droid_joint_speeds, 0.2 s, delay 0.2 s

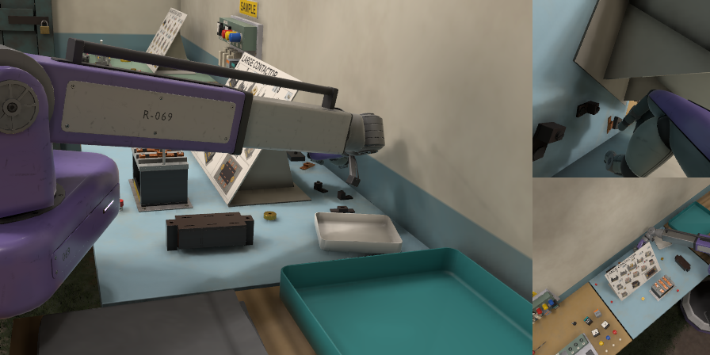R joints -46 78 231 66 -65 -160, 483 685 60, 27 78 -56, -95 32 -1, 16, tips 15 23 122, 15 72 123, 6 36 87, -9 31 78, -18 32 70. Torso joints 683. Base. Camera 411 -626 479, -5 94 -34, 100 8 5

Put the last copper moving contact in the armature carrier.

[-0.22, -0.02, 0.105, 0.00, 0.15, 0.06, 0.82, 0.000, 0.000, 0.000, 0.000, 0.000, 0.000, 0.000, 0.000, 0.000, 0.000, 0.000, 0.000, 0.000, 0.000, 0.000, 0.000, 0.000, 0.000, 0.00]
